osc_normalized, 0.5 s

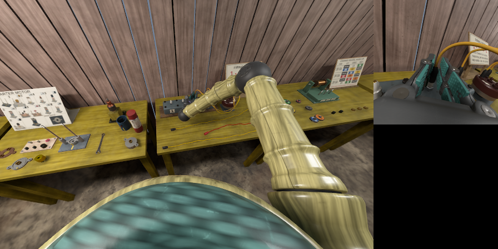R 939 77 935, 98 -19 0, -19 -98 0, 16. Base. Camera 127 12 1548, 63 10 -77, 16 -99 0

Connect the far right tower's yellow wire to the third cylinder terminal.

[0.004, 0.002, 0.003, 0.001, 0.006, 0.001, 0.45, 0.000, 0.000, 0.000]
